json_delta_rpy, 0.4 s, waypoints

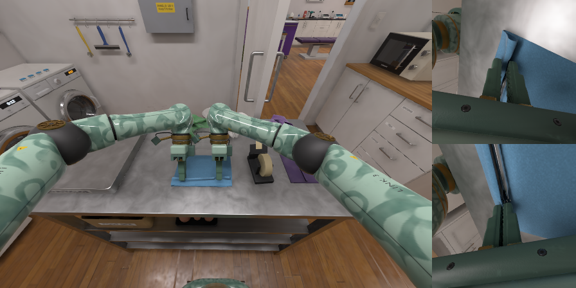R 449 -11 27, -57 0 -82, 82 -1 -57, 2. L 449 121 25, -58 1 -81, 81 1 -58, 9. Base. Head 0 45. Camera 163 0 477, 71 0 -71, 0 -100 0

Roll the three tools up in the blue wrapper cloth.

{"right": {"position": {"x": 9.1, "y": 0.0, "z": 0.3}, "rotation": {"roll": 0.0, "pitch": -0.9, "yaw": 0.0}, "grip": 0.12}, "left": {"position": {"x": 9.3, "y": -0.4, "z": 0.7}, "rotation": {"roll": 0.0, "pitch": -0.9, "yaw": 0.1}, "grip": 0.13}, "head": {"pan": -0.1, "tilt": 0.0}}
